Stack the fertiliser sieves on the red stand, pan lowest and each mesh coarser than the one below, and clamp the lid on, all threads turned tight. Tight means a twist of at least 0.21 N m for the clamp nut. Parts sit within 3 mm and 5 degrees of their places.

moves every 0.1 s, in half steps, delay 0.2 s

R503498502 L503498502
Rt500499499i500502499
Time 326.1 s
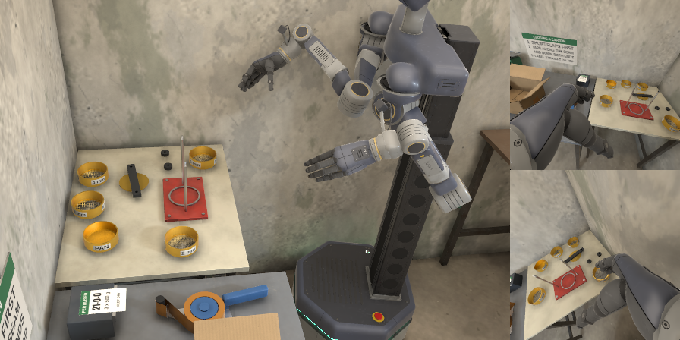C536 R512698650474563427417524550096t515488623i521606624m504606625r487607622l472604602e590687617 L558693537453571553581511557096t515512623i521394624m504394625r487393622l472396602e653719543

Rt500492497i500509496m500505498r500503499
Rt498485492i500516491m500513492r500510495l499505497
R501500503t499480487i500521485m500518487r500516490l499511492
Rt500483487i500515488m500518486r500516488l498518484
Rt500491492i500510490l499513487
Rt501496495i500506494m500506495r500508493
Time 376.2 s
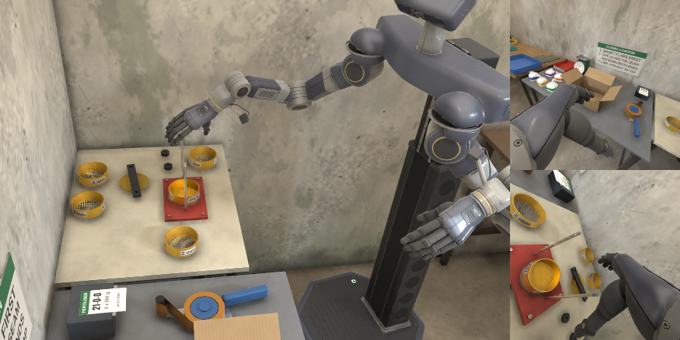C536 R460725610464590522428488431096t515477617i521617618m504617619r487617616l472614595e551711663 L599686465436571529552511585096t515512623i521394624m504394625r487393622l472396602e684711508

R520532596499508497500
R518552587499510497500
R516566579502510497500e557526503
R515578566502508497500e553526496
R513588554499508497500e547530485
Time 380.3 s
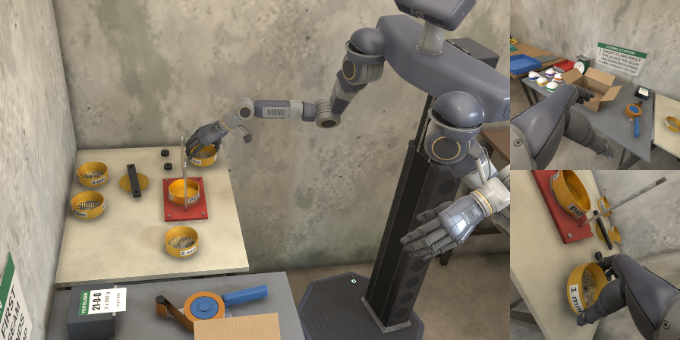C536 R468769651472592528417492445096t515491624i521606624m503603626r487599622l472598606e579726661 L599686465436571529552511585096t515512623i521394624m504394625r487393622l472396602e684711508

hold
R500478500e497492512
R500452500
R502428497500498500500
R501410491500496500500
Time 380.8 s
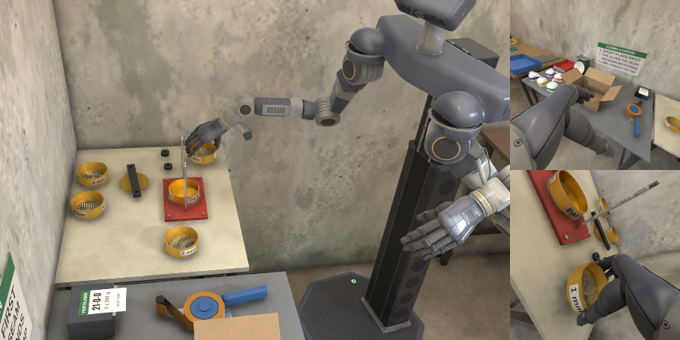C536 R468766651472592528417492445096t515491624i521606624m503603626r487599622l472598606e579725662 L599686465436571529552511585096t515512623i521394624m504394625r487393622l472396602e684711508

R499402483497494501500t499529504i499477505m501489501r501498500
R497402475497492501500
R494404465500492500500e462462530
R493408455500492500500e455460526
R492414445497490501500e450462515
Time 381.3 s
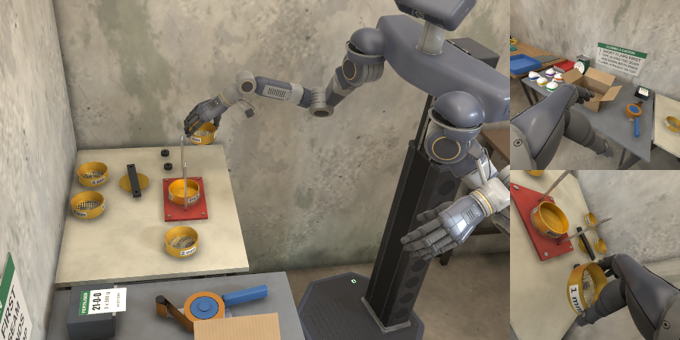C536 R467741646471592525420491440096t514490624i522607624m504603626r487598622l472598606e574719669 L599686465436571529552511585096t515512623i521394624m504394625r487393622l472396602e684711508

R489422436497490501500e445462508
R488428430499490502500e441462500
R487438423499490502500t502529504i498476505e441464493
R486450415499490502500e440468483
R484462409497490501500e441472474
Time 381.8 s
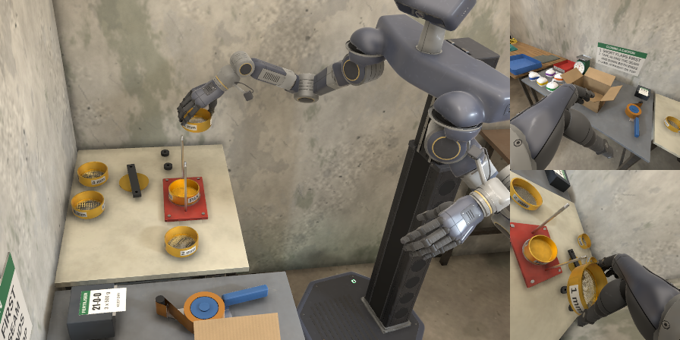C536 R464719629468592522426490433096t514490624i522607624m504603626r487598622l472598606e559708672 L599686465436571529552511585096t515512623i521394624m504394625r487393622l472396602e684711508

R484478407497492501500e445480467
R484498407499492502500e454488461
R486528418499492502500e473504461
R490554434499492502500e491520466
R494578461499494502500e511534476
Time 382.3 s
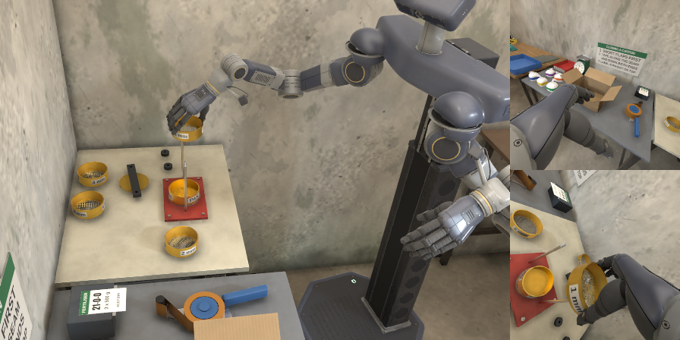C536 R458714603466592518432489427096t515491624i521607624m504603626r487598622l472598606e543701664 L599685465436571529552511585096t515512623i521394624m504394625r487393622l472396602e684711508

R499592483499496502500e524542485
R502598494e532544487
R503598499e534540488
R503596502t500527504m501488500r501498500
R502588501
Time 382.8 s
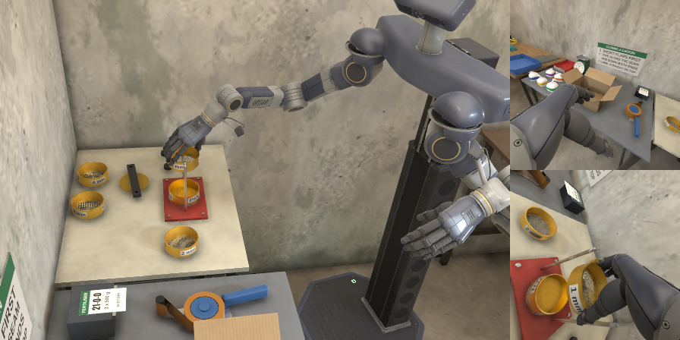C536 R457738595465592516435488425096t515491624i521607624m504603626r487598622l472598606e546710658 L599685465436571529552511585096t515512623i521394624m504394625r487393622l472396602e684711508

R502568501
R502546501
R503522502
hold
hold
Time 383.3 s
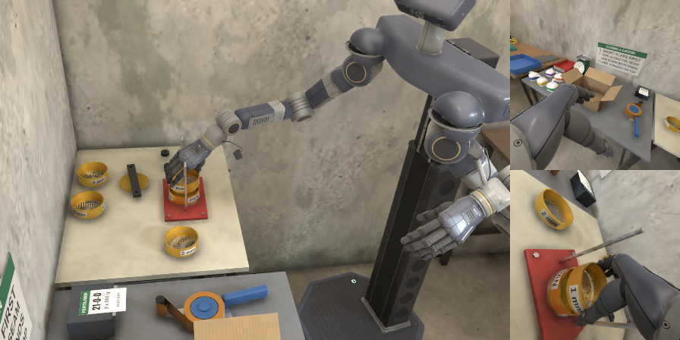C536 R457758595465592516435488425096t515490624i521606624m504603626r488597622l472598606e552718654 L599686465436571529552511585096t515512623i521394624m504394625r487393622l472396602e684711508

hold
R501506498
R499512497499500502500
R501512498
R502510501
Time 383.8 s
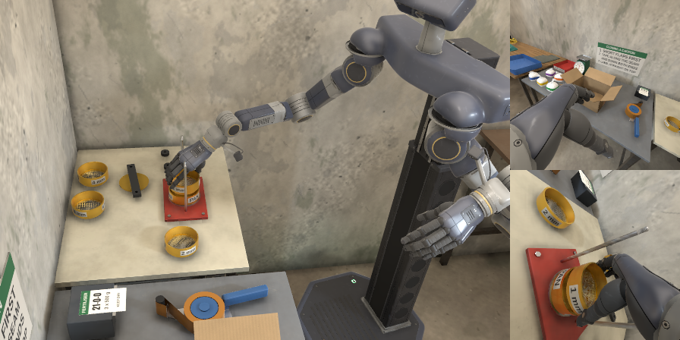C536 R457759595464592516435488425096t515490624i521606624m504603626r488597622l472598606e553718654 L599686465436571529552511585096t515512623i521394624m504394625r487393622l472396602e684711508

R502510501
R502508501
hold
hold
R502500501t500520504i498483504m500492500r500498500
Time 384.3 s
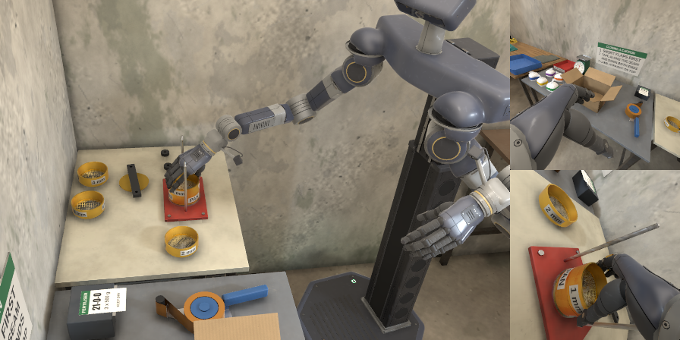C536 R457762595464592515435487425096t515490624i521606624m504603626r488597622l472598606e554719653 L599686465436571529552511585096t515512623i521394624m504394625r487393622l472396602e684711508

Rt500507502i499494502m500497500r500499500
Rt500499500i500501500m500501500r500501500l500501500
Rt500499499i500502499m500502500r500503500l500502499
Rt500497499i500504498m500503499r500504500l500503498
Rt500496498m500504498r500505500l500504498
Rt499490494i500505495m500511494r500516495l500513492
Rt499490493i501511491r500514495
Rt501492494i500508494r500512495
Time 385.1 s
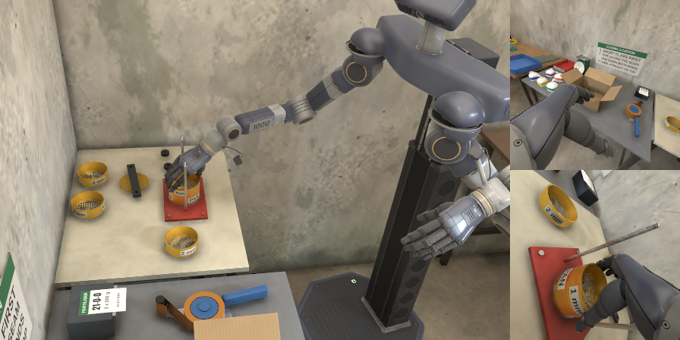C536 R457762595464592515435487425096t515482621i521609623m504608624r487602622l472600604e554719653 L599686465436571529552511585096t515512623i521394624m504394625r487393622l472396602e684711508

Rt501499499i500504498m500503498r500505497l500504496
Rt501502501l500504497
Rt500502501
Rt500502500i500499501
hold
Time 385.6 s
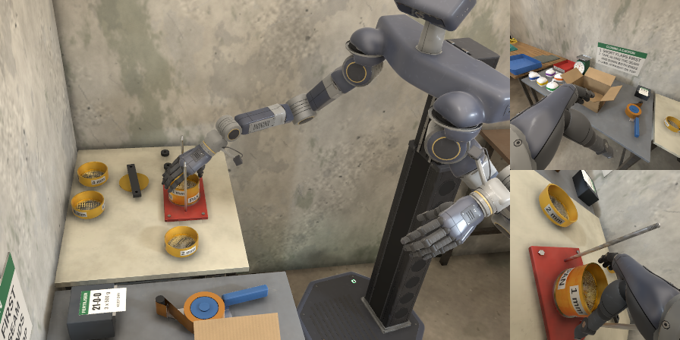C536 R457762595464592515435487425096t515476617i521617617m504617619r487617615l473612597e554719653 L599686465436571529552511585096t515512623i521394624m504394625r487393622l472396602e684711508

hold
R500498500
R500494500
R500470500
R502440501
R501416498e476474518
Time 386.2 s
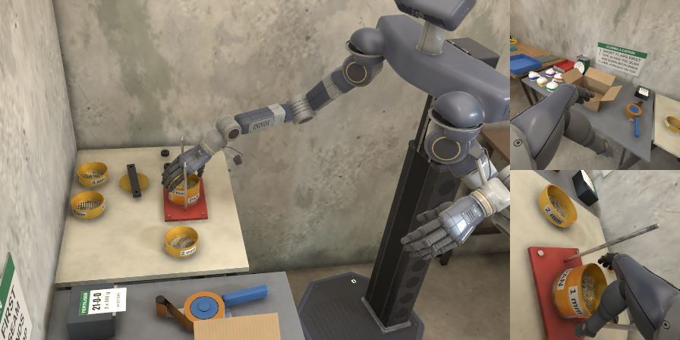C536 R457761595464592515435487425096t515478617i521616618m504617619r487617615l472614595e553719653 L599686465436571529552511585096t515512623i521394624m504394625r487393622l472396602e684711508

R503404492e468466517
R504406479
R505418458501500498500
R505448437503500499500
R506480421
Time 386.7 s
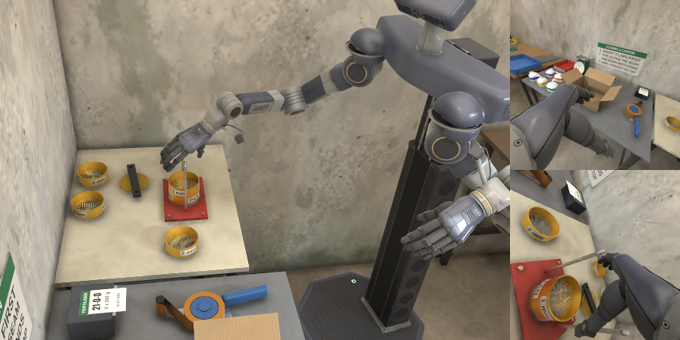C536 R457738591464592515435487425096t515478617i521616618m504617619r487617615l472614595e547712656 L599685465436571529552511585096t515512623i521394624m504394625r487393622l472396602e684711508

R507510412503500499500
R509530408e473494442
R511546409502498501500e480498442
R510556414502498501500
R508562420
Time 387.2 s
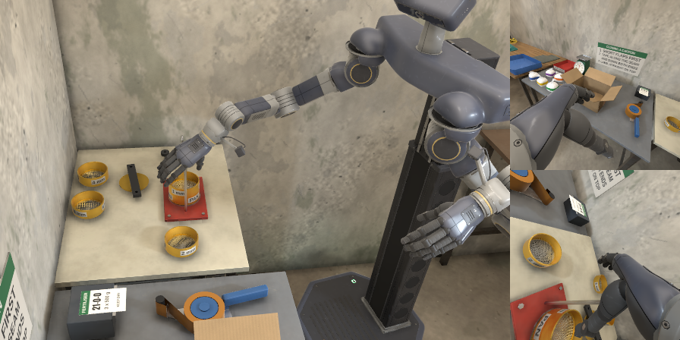C536 R458738568465592518435490424096t515478617i521616618m504617619r487617615l472614595e537708643 L599686465436571529552511585096t515512623i521394624m504394625r487393622l472396602e684711508

R507564422502500501500
R507566426
R506566435502498501500
R504556453
R503540469
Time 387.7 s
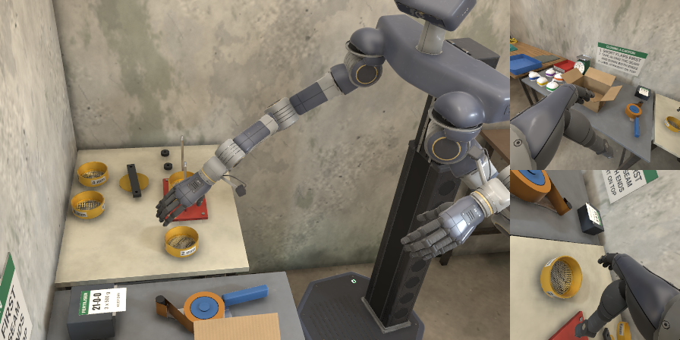C536 R460756545465592520436492424096t515478617i521616618m504617619r487617615l472614595e534709625 L599686465436571529552511585096t515512623i521394624m504394625r487393622l472396602e684711508

R503520488
hold
R501498503
hold
R502502501
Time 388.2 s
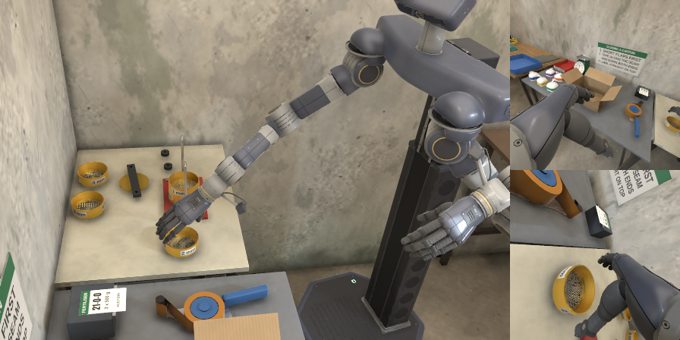C536 R461764539464591520436492423096t515478617i521616618m504617619r487617615l472614595e535709616 L599686465436571529552511585096t515512623i521394624m504394625r487393622l472396602e684711508

R502522501
R502542504e502502489
R502546504e503502488
R501538503e504504486
R502522501
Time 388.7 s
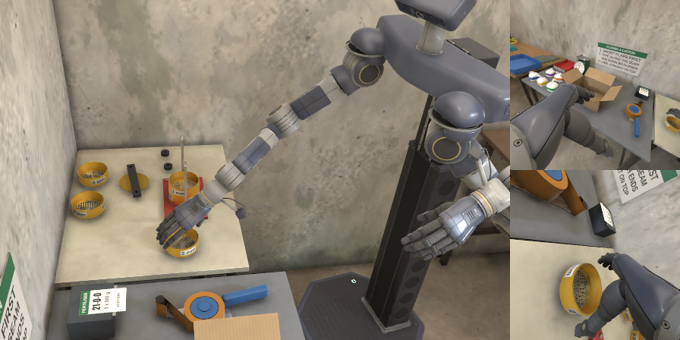C536 R461770539464591520436492423096t515478617i521616618m504617619r487617615l472614595e535710615 L599686465436571529552511585096t515512623i521394624m504394625r487393622l472396602e684711508

hold
hold
hold
Rt500507504i500491505m500492505r500492505l500492506
Rt500511506i500488507m500488506r500488506l500489508
Ri500488506m500488505r500488505l500490507
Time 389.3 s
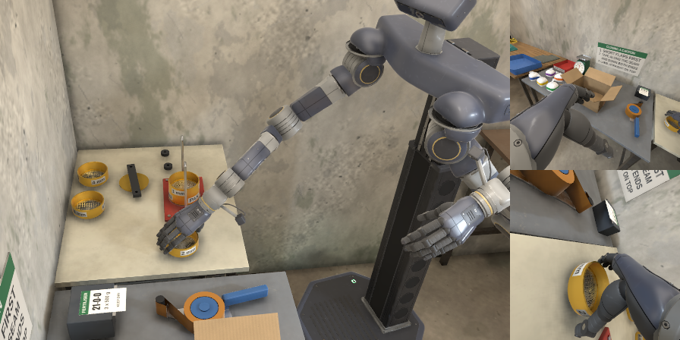C536 R461774539464591520436492423096t515478617i521616618m504617619r487617615l472614595e536711614 L599686465436571529552511585096t515512623i521394624m504394625r487393622l472396602e684711508

Rt500506503i500499500m500488502r500489502l500490506
Rt500499500i500498501m500502500r500496501l500497502
Rt501510502i500493502m500502500
Rt501521503i499486504m501498500
Rt501528504i499482505m500494501
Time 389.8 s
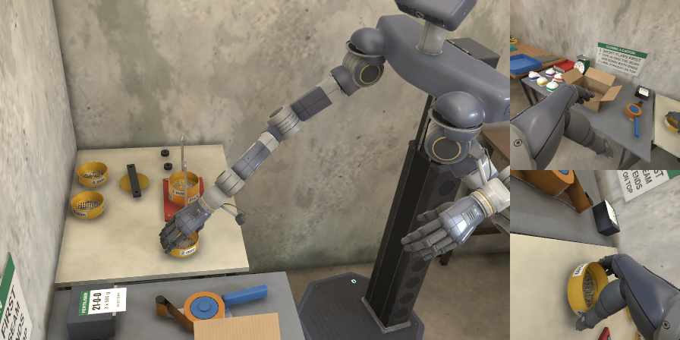C536 R461774539464591520436492423096t515485622i521610623m504605625r487602622l472600605e536710614 L599686465436571529552511585096t515512623i521394624m504394625r487393622l472396602e684711508

Ri499483505
Rt500530504i500473504m500486500r500493500l500495502
Rt500530504i500471504m500487500r500491500l500494503
Rr500493500
R502496504501502498500t501533504i499478503r500497500
R502488504
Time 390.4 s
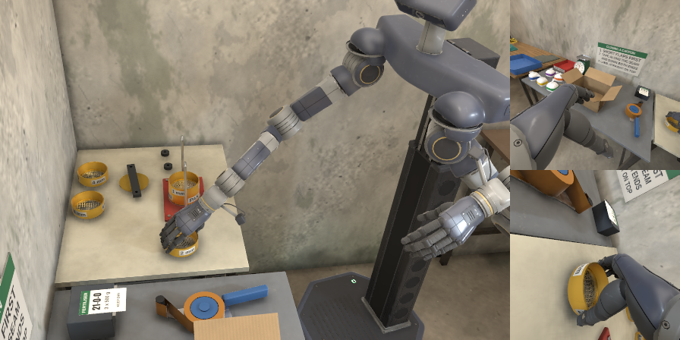C536 R461774539464591519436491423096t515490623i521604624m504602625r487598622l472597606e536711614 L599686465436571529552511585096t515512623i521394624m504394625r487393622l472396602e684711508

R501480503
R499472502t500533504i499479504m501489501r501496501
R501476503
hold
R502496501
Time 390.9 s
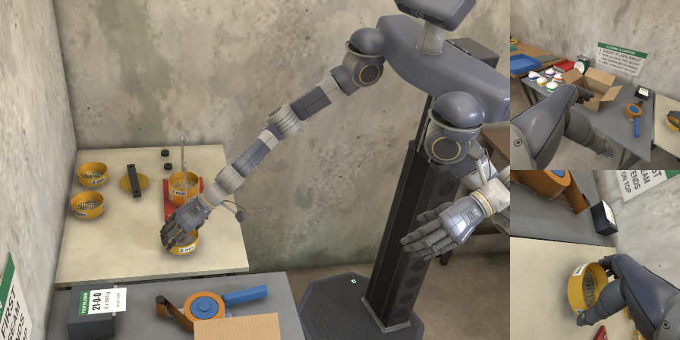C536 R461770539465592520436492424096t516490624i522603624m503603625r487598621l472595607e536710615 L599686465436571529552511585096t515512623i521394624m504394625r487393622l472396602e684711508

Rt499531504i498477504m501487501r501496501
hold
R502486501
R502464501m501488500r501497500
R501436503
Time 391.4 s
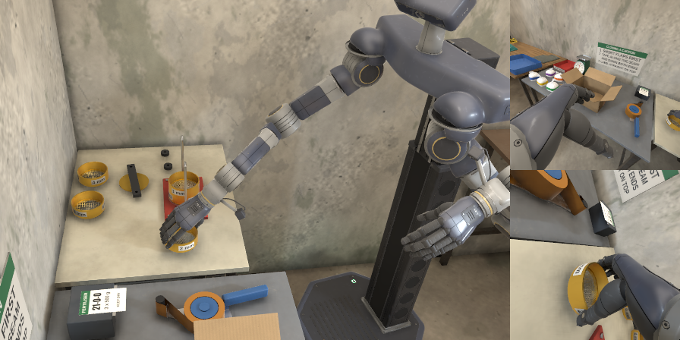C536 R461769539465592520436492424096t515490624i522604624m504603626r487599622l472595607e535710615 L599686465436571529552511585096t515512623i521394624m504394625r487393622l472396602e684711508

R502412504
R501400506e476472518
R500396512
R499396523
R500398538
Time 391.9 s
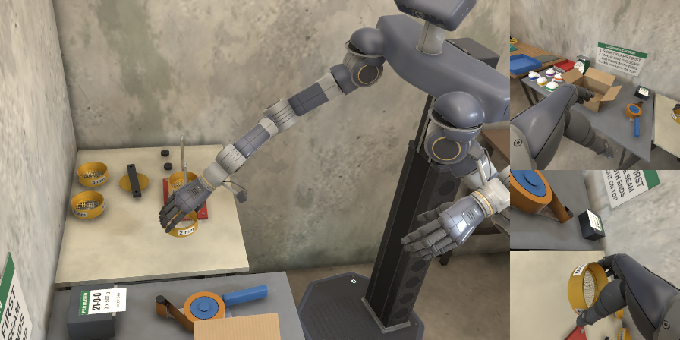C536 R461751539465592520436492424096t515489623i522604624m504603626r487599622l472595607e532706619 L599686465436571529552511585096t515512623i521394624m504394625r487393622l472396602e684711508

R497406553
R497416564t498531504r501496501e489476547
R495426578e495480556
R495440589e502490560
R495456597498502499500e511498564
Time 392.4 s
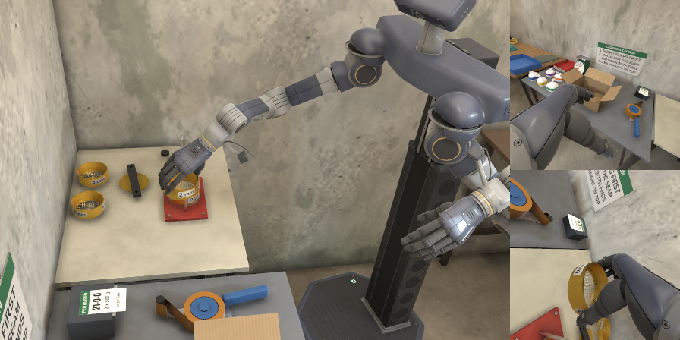C536 R460724551465591520436492424096t515489623i522604624m504603626r487599622l472595607e528699629 L599686465436571529552511585096t515512623i521394624m504394625r487393622l472396602e684711508

R495470601e519504567
R495488604
R495508604
R495526594
R496548576
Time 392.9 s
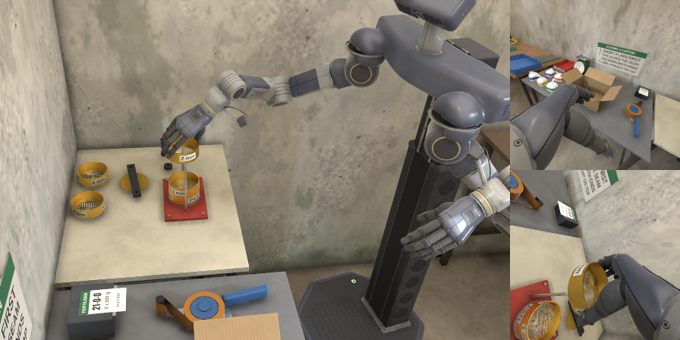C536 R458714578465592519435491424096t515490623i522604624m504603626r487599622l472595607e532700647 L599686465436571529552511585096t515512623i521394624m504394625r487393622l472396602e684711508

R499570549
R500588522e538538508
R501596506e534536498
R502596501t500530504i497477503r501497500e533536490
R502584501e528530489
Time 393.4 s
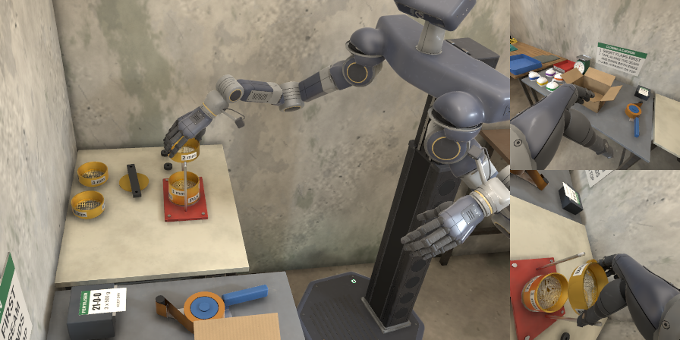C536 R457730595465592519435492424096t515490623i522604624m504603626r487599622l472595607e544710655 L599686465436571529552511585096t515512623i521394624m504394625r487393622l472396602e684711508

R502562501
R503536499
R503514499
Rr501496501
hold
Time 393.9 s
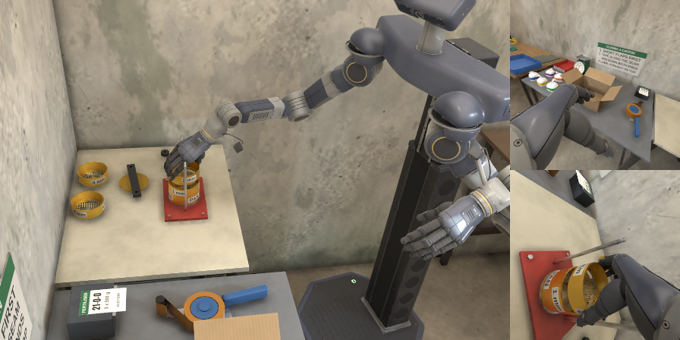C536 R457750595465592520435492424096t515490623i521604624m504603625r487599622l472595607e550717653 L599686465436571529552511585096t515512623i521394624m504394625r487393622l472396602e684711508

hold
R502504501502500501500
R502510501502500504500
R502512501
R501510503
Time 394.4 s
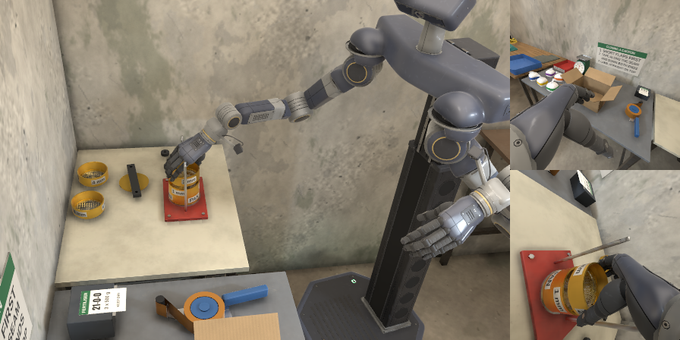C536 R457751595465592520435492424096t515490623i521604624m504603625r487599622l472595607e551717653 L599686465436571529552511585096t515512623i521394624m504394625r487393622l472396602e684711508

R502510501
R503508499
hold
Rt499529504m502487500r501497500
hold
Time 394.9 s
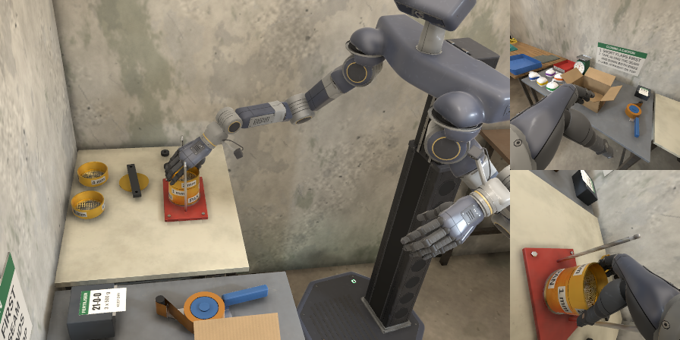C536 R457755595464591521435491424096t515490623i521604624m504603625r487599622l472595607e552719652 L599686465436571529552511585096t515512623i521394624m504394625r487393622l472396602e684711508

hold
Rt500514503i499489502m501494500r501498500
R500498500t500501500i500500501m499500500r500500501
Rt500499499i500502500m500502500r500502500l500501499
Rt500498499i500502500m500503500r500503500l500503499
Rt500497498i500502500m500504499r500504500l500504498
Rt500492496i500508497m500509496r500512496l499511494
Rt500489494i500513492m500511494r500515494l499518488
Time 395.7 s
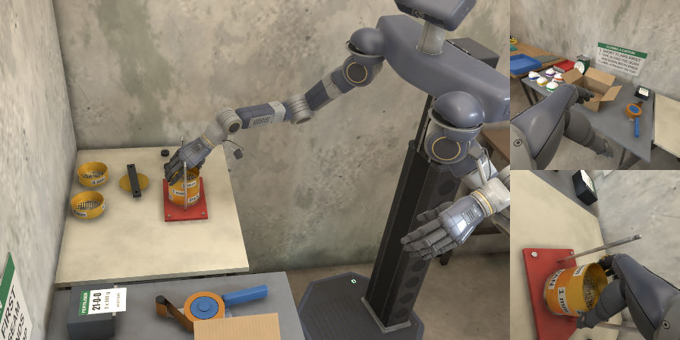C536 R457754595464591521435491424096t515487622i521607623m504605625r487600622l472594607e552719652 L599686465436571529552511585096t515512623i521394624m504394625r487393622l472396602e684711508

Rt500493496i500510493r500511495
Rt500498499i500505496r500506496
hold
Ri500498501
hold
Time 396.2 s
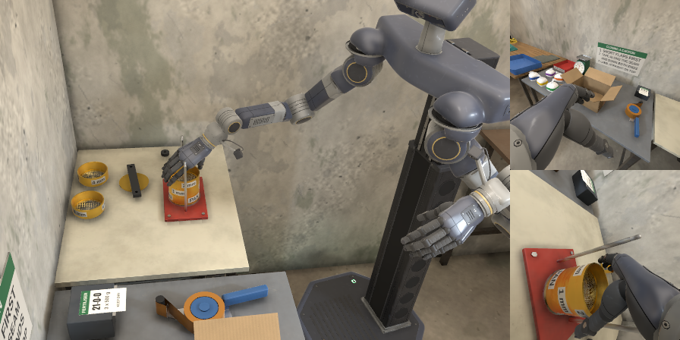C536 R457754595464591521435491424096t515477617i521619617m504616619r487616616l472610598e552719652 L599686465436571529552511585096t515512623i521394624m504394625r487393622l472396602e684711508

R500484500t500499499
R500456500i500499500
R502426501
R502406501
R502398501e461458516
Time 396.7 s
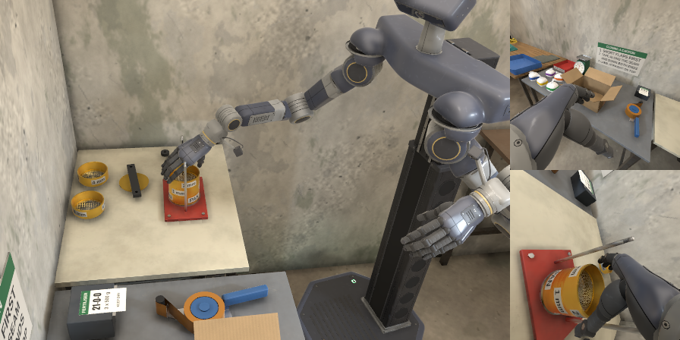C536 R457750595464591521435491424096t515477617i521617618m504617619r487617615l472611597e551717652 L599686465436571529552511585096t515512623i521394624m504394625r487393622l472396602e684711508

R502396501
R502404501
R503420499
R502446501
R502476501
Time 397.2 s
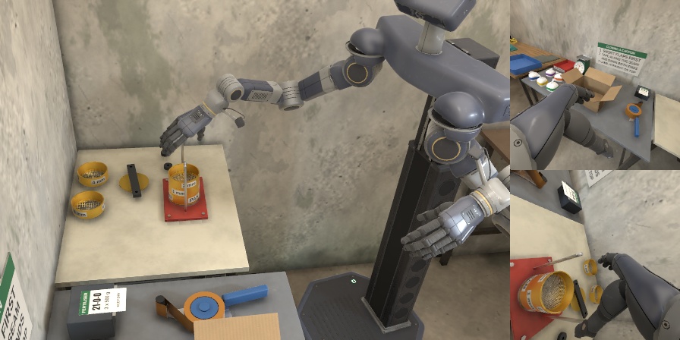C536 R457723595464591521435491424096t515477617i521617618m504617619r487617615l472611597e541707656 L599686465436571529552511585096t515512623i521394624m504394625r487393622l472396602e684711508

R502494501
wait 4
R502500501
hold
hold
hold
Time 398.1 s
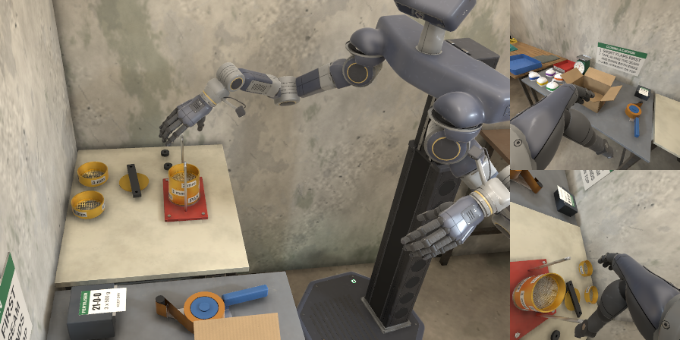C536 R457716595464591521435491424096t515477617i521617618m504617619r487617615l472612597e539704656 L599686465436571529552511585096t515512623i521394624m504394625r487393622l472396602e684711508

B505496504
B515488511
B526479518
B535472524
B542468528
B546465531
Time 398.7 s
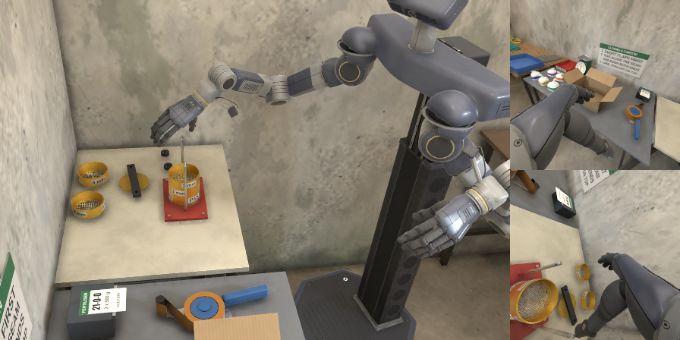C536 R448715590463591519438491422096t515477617i521617618m504617619r487617615l472612597e529704655 L595686467435571527548511587096t515512623i521394624m504394625r487393622l472396602e679711512

B547464533
B546465532
B543467530
B537472526
B528478520
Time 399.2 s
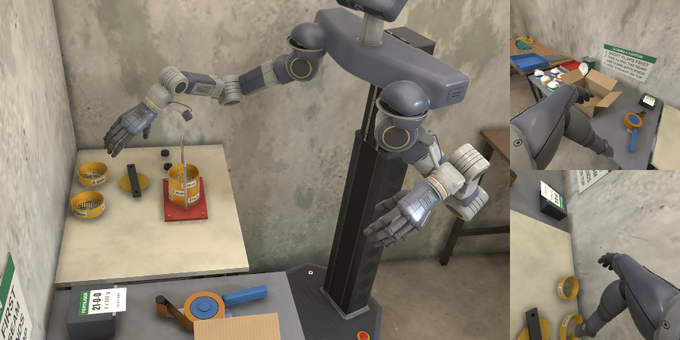C536 R415717577461591514448492415096t515477617i521617618m504617619r487617615l472612597e490704651 L576686472432571519537511592096t515512623i521394624m504394625r487393622l472396602e656711527

B518485513
Rl500502498 B508493506
hold
hold
hold
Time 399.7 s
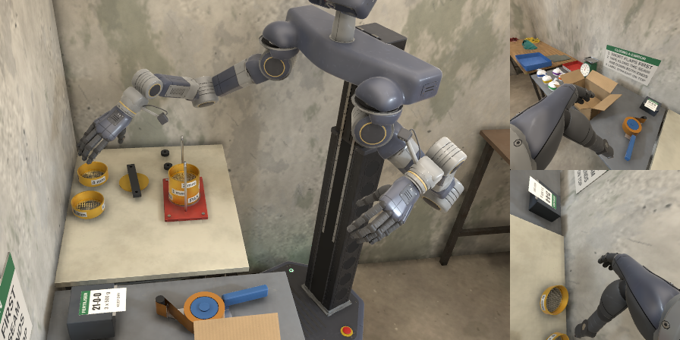C536 R402717570461591512453492412096t515477617i521617618m504617619r487617615l472612597e469704647 L569685474432571515532511594096t515512623i521394624m504394625r487393622l472396602e643711534

hold
hold
hold
R503498502500500500500
hold
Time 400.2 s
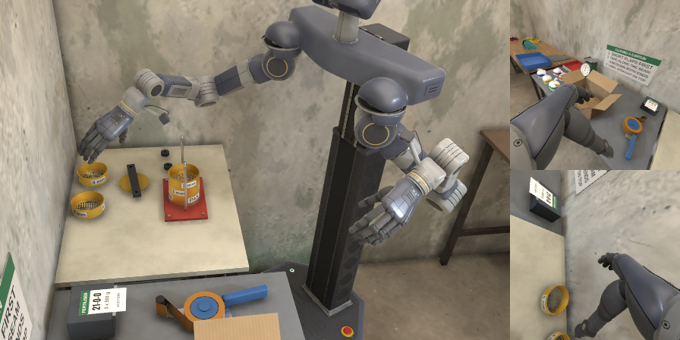C536 R402717569461591512453492412096t515477617i521617618m504617619r487617615l473611597e470704646 L569686474432571515532511594096t515512623i521394624m504394625r487393622l472396602e643711533

hold
R491510518
R478524538
R472538555500498500500
R469548563
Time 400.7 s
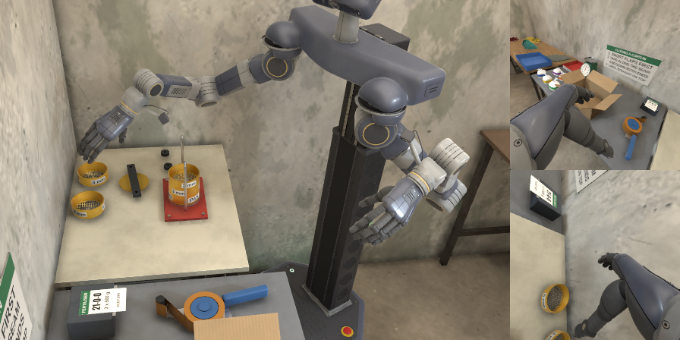C536 R401718572461591513453492412096t515477617i521617618m504617619r487617615l473611597e470704647 L570686474431571515532511594096t515512623i521394624m504394625r487393622l472396602e643711534

R465556566500496500500
R465558566
R466558564501498503500e522512521
R466560564501496503500
R466560564
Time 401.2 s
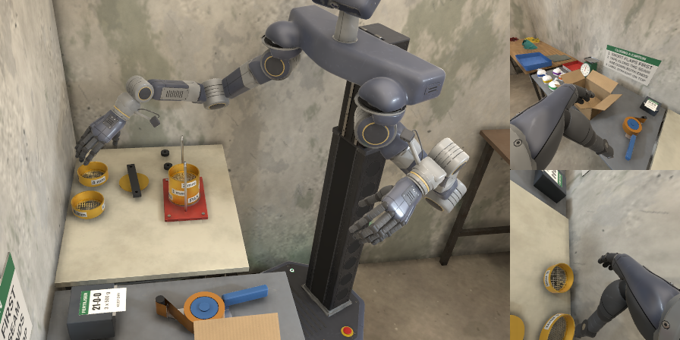C536 R391733589460591512455492411096t515477617i521617618m504617619r487617615l473611597e477710654 L569686474431571515532511594096t515512623i521394624m504394625r487393622l472396602e643711534

R466560564500498500500
R466560564502496501500
R467562562
R471560557
R474556552501498503500
